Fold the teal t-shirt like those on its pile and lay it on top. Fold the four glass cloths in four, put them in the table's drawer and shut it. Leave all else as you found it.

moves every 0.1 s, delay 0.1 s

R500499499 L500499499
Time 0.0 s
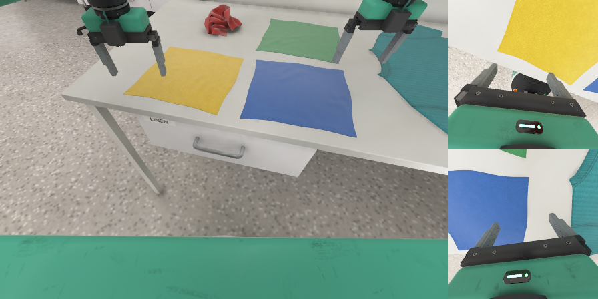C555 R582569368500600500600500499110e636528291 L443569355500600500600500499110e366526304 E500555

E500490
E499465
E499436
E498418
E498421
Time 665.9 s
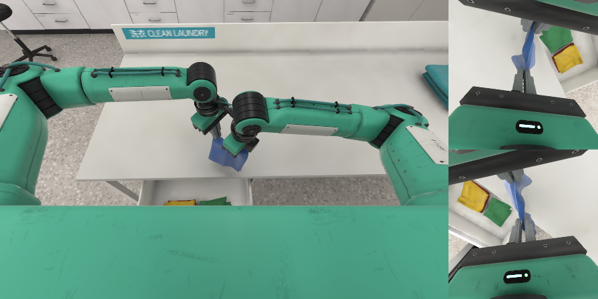C561 R504632323493599514563494577008e600595318 L489632337514599497436507423003e389573325 E500560

R493500493500486500500 L486500485500486500500
R494501493501486499500 L487500484501486499500
R494500492501486499500 L488500484501486499500
R493500492501486499500 L488501483501486500500
R493501492501486499500e495494505 L489501482502486500500
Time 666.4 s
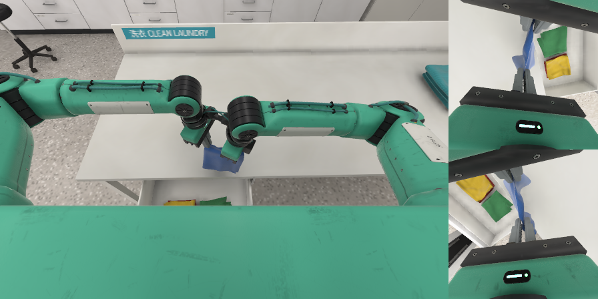C561 R500633320491599513541492591008e597594320 L482632329516599502459509409003e381575320 E500560

R493502491502486499500 L489502481502486500500
R493503489502486500500 L489504479502486500500
R493504489502487500500 L489505477502486500500
R494506489502487499500 L490506478502487500500
R495509488502487499500 L492509479502487500500
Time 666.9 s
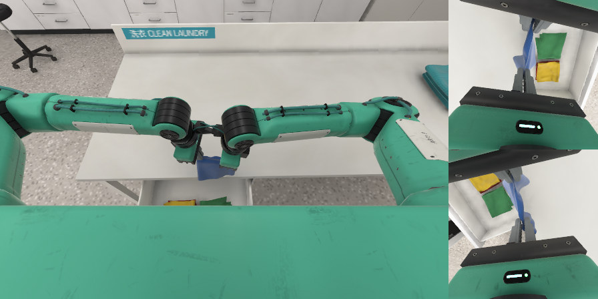C561 R496635315488598514515488598008e594592322 L476634318515598510485512402003e375579315 E500560

R497513489502489500500 L495513482502489500500
R500517489503493500500 L498517486503493501500e501513497
R501526489504497499500 L500526488503497501500e503516496
R502534490504499499500 L500534490504499501500e503520493
R502537493504500500500e503525485 L499538493504500501500e502521491
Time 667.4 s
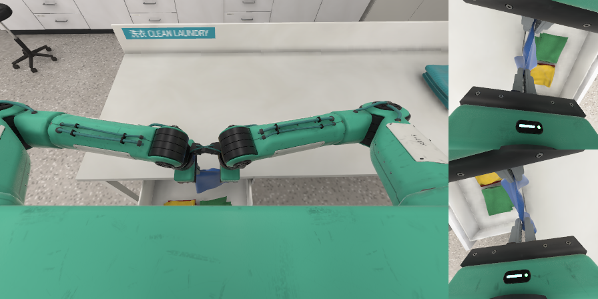C560 R494644310486598517498483599008e592597321 L474643310513598517502517401003e374587311 E500560

R502537496504500500500e504525484 L500538496504500500500e501520491
R502536499503500500500 L500536499503500500500
R502535501503501500500 L500535501503500501500
R502535501503501500500 L499536502503501501500
R502534501 L499535502
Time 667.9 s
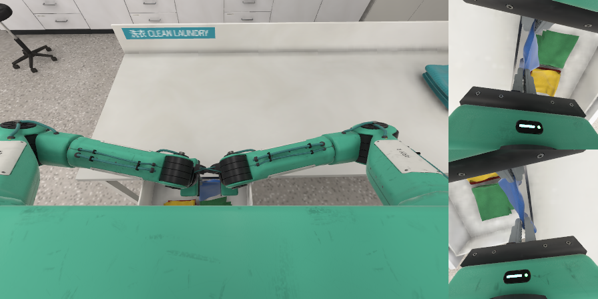C560 R494664308486596523498477597008e593608314 L474664309513596523502523403003e375597307 E500560

R502528502502500500500 L499527502502500500500
R502519502 L500518502
R502509501 L500510501501500501500
L499504500
hold
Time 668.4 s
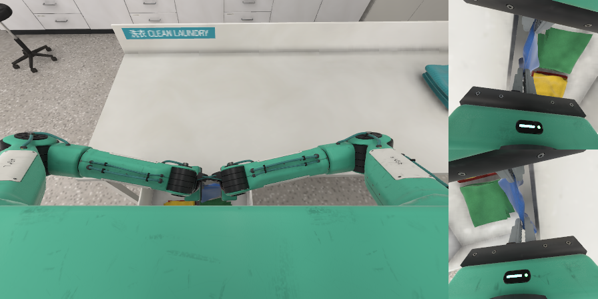C560 R494677310486596525498474597008e593613310 L474676310513596526502526403003e376603304 E500560

hold
hold
hold
hold
hold
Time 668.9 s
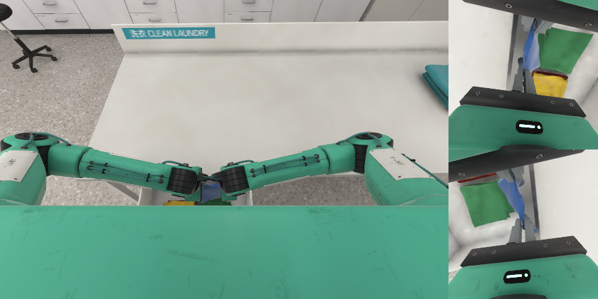C560 R494677310486596525498474597008e593613310 L474677310513596526502526404003e376603303 E500560

hold
hold
hold
hold
hold
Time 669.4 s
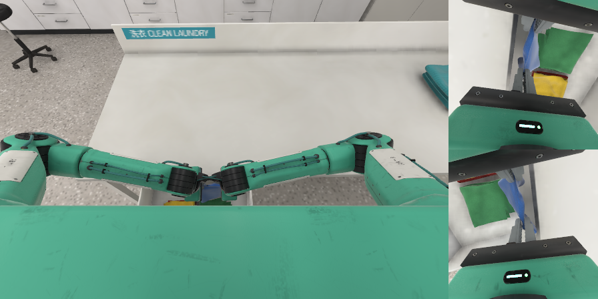C560 R494677310486596525498474597008e593613310 L474677310513596526502526404003e376603303 E500560

hold
hold
hold
hold
hold
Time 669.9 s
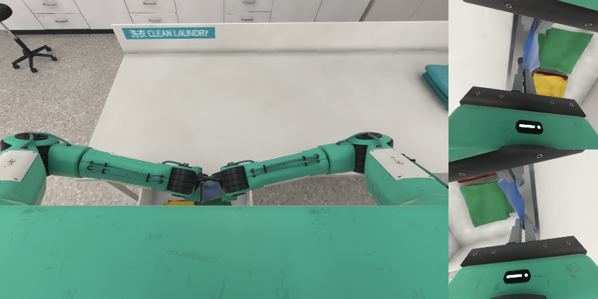C560 R494677310486596525498474597008e593613310 L474677310513596526502526404003e376603303 E500560

hold
R501534461e494523483 L500534461e506525485
R501566425e488545463 L501565425e513549467
R502563424e488544460 L501563424e513548464
R502548442e491531467 L501548442e511534470
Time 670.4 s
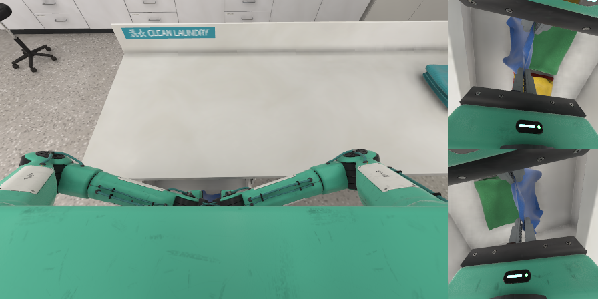C561 R494695289486596525498474597008e591623302 L474694290513596526503526403003e379614296 E500560

R502532466e494519479 L501532465e507521481
R502519484 L500519483e504510491
R501509494 L500509494
hold
R501500498
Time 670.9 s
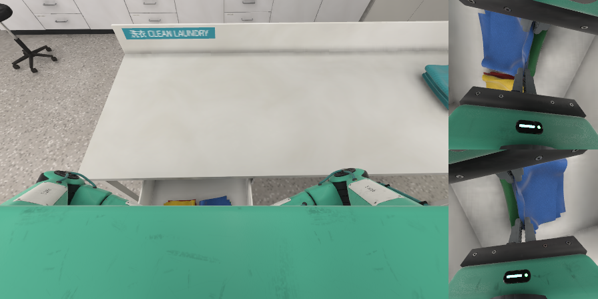C560 R494707277486596525498474597008e588632292 L474707277513596526502526404003e383625287 E500560

hold
hold
hold
R501499498500500500510 L499500497500500500510
R501500496500500500520 L500500495500500500523
R500500493 L500500492
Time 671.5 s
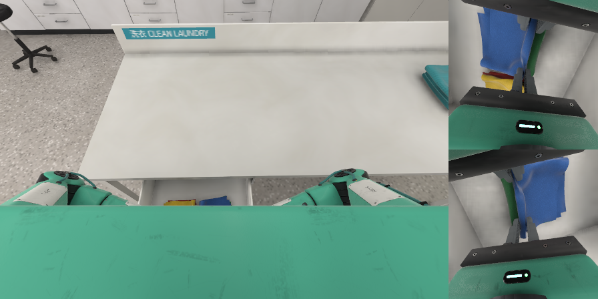C560 R495707277486596525498474597016e588632292 L474707277513596526502526403005e383625287 E500560

R500500492501500500506 L501500491500500500506
R500500493 L500500493
R500500494 L500500496
L500500498
hold
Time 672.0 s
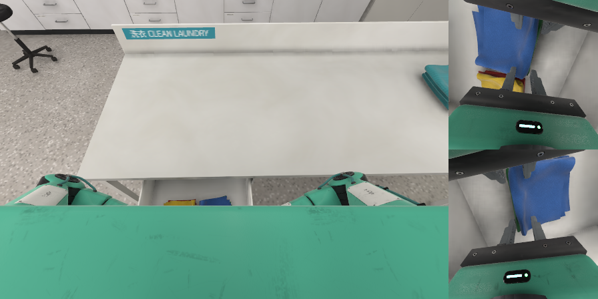C560 R495708273486596526498473596034e588634290 L474708274513596526502526403032e383626285 E500560

hold
hold
L501500499
R501500499 L502500499
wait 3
R500491498 L500491497
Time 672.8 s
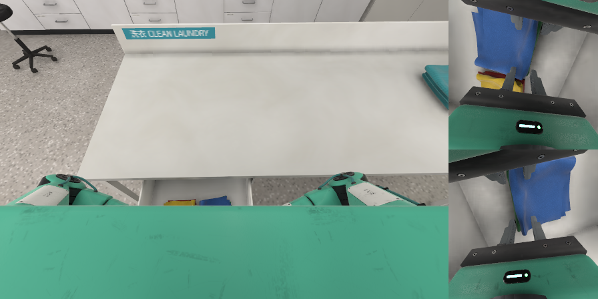C560 R495708273486596526498473596034e588634290 L474708274513596526502526403032e383627285 E500560

R501482496499500500500 L500482496
R501475496499500499500 L499475496501500501500
R502469497499500498506e499494509 L498471496501500502500e498495506
R504466499499501497500e498493511 L497470498500499503500
R507467500498501496504 L496471499499499504500
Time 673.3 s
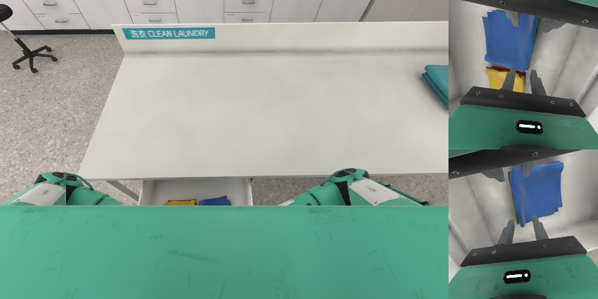C560 R495697272487596525498475597040e588632293 L474697272512596527502527404032e382625286 E500560

R509468501498501495500 L494472499499499505500
R511468502499501495504 L493473499500499505500
R514467503499501495500 L492474499500499505500
R515469505499502496500 L491476499499499504500
R513476505499501497500e504490509 L493482499499499503500e500495506
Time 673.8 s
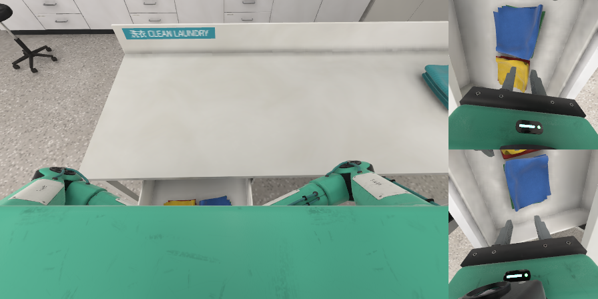C560 R502677274497598522498478598048e589629297 L470681272503597525501525403032e382623289 E500560

R509484504499501497500 L495489499500499503500
R505491502 L497494499
R501497500500500499503
R500500499
R500500499
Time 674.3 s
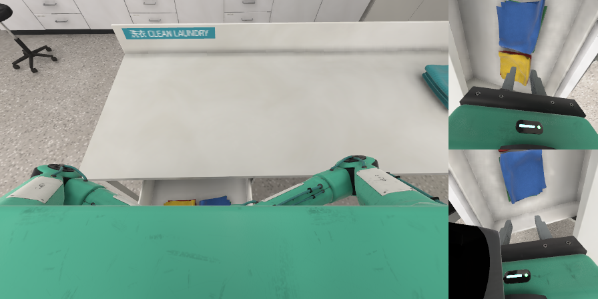C560 R505671275500598520498480598051e591626300 L468676271499597525501525403032e381622291 E500560

hold
hold
R505495504499501501504 L500497491499500500497
R510489510499502501513 L499495481
R515485515498503501500 L498493472499500500500
R519482518498503501510 L497493468499500500500
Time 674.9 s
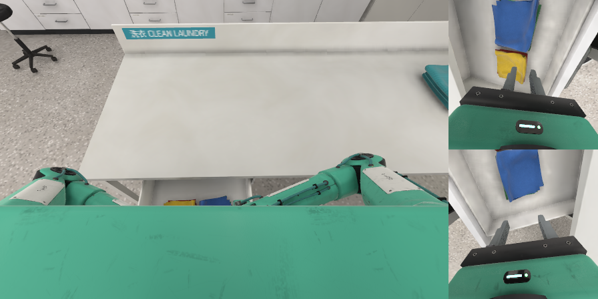C560 R508668278500598519500481598064e594624300 L467675266500597524501524403029e382623289 E500560

R521482519498503500500 L497494467499500500500e505512488
R522483520497504500509 L498495469499500500500e506511489
R522484520497504501500 L498497472498500500500e505511488
R523485521498504501506 L498499474e504510488
R524486521498505501500 L498500476e505510488
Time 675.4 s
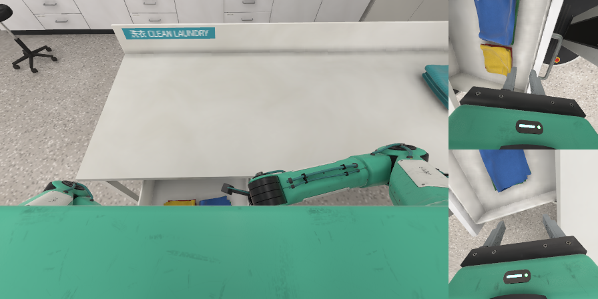C560 R520659290499599514507486599089e609612301 L466673249500598521502521402029e384630282 E500560

R524488521498505500507 L499501477e505509488
R525489521498505500500 L499503479e504508489
R525489521498505501507 L499504480e503507488
R526489521499505501500 L498505481e498507482
R526490520499505500507 L499506483e493507475
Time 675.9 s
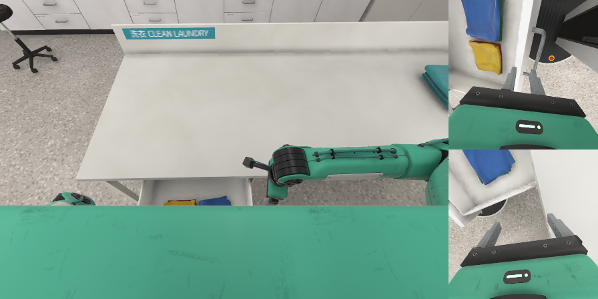C560 R532653301499600510516490598103e626599296 L465674239500598521501521402029e387635275 E500560

R526490518498505500500 L499507485e490505473
R527491517498506500500 L499509487e489503473
R528491517498507500500 L500518489501500500500e488502471
R527492515499507500500 L499526492503500500500e490501477
R522494511499505500500 L499525494
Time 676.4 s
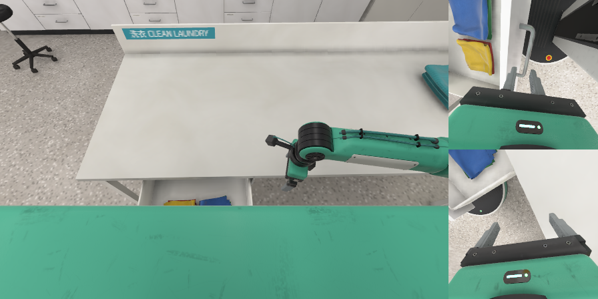C560 R549648313500600506528494596110e638587288 L465682231499598522502522402029e382638260 E500560

R515496506499504500500 L500520497502500499500
R508497503500502500500 L500511499
L499503499500500500500
hold
hold
hold
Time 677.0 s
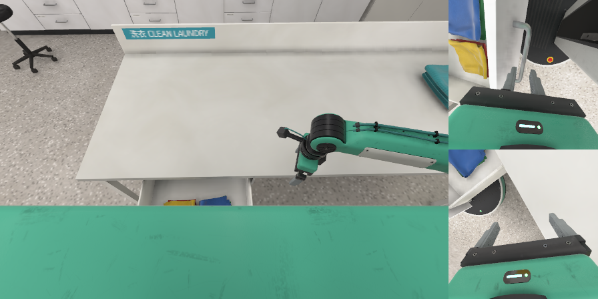C560 R554646316500600505533495594110e643582283 L464689230500597524502524403029e381638256 E500560

hold
R499500499
hold
R499499499
hold
R499499499
hold
L500503500
L499509501
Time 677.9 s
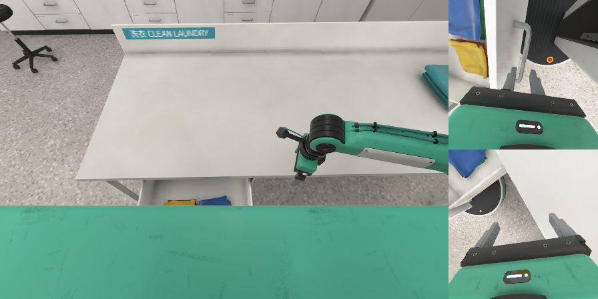C560 R554647316500600505533495594110e642582283 L465689230500597524502524403029e381638257 E500560

L499516503
L499522505
L499522505
L499517504
L499510502501501500500e502500505
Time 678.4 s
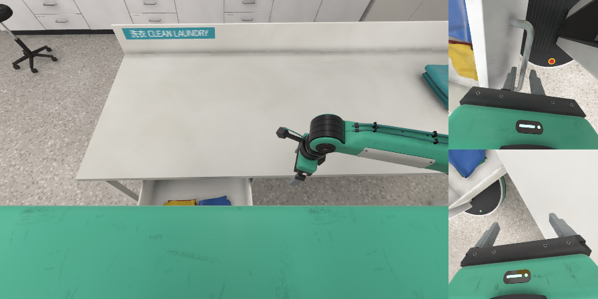C560 R554647316500600505533495594110e642582283 L464698232499597524502524403029e380637257 E500560

hold
L500500500500500500500
hold
hold
L499500499500500500496
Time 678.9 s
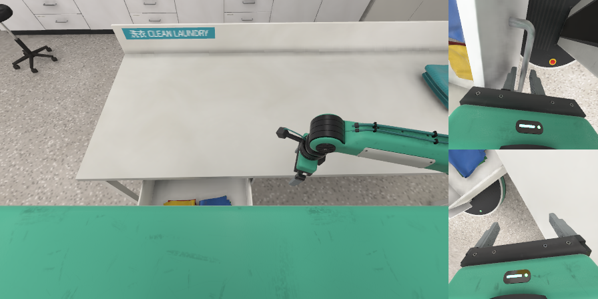C560 R554647316500600505533495594110e642582283 L464701233499597524501524403029e381637258 E500560

hold
L500500499500500500496
hold
L500500499500500500496
hold
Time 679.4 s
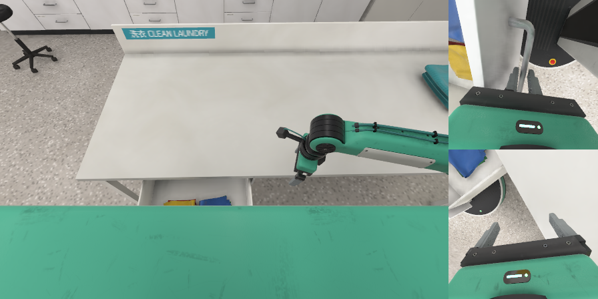C560 R554647316500600505533495594110e642582283 L464701233499597524501524403020e381637258 E500560

hold
L499499500
L499499500500500500496
hold
L500500499500500500497
hold
L500500498500500500497
hold
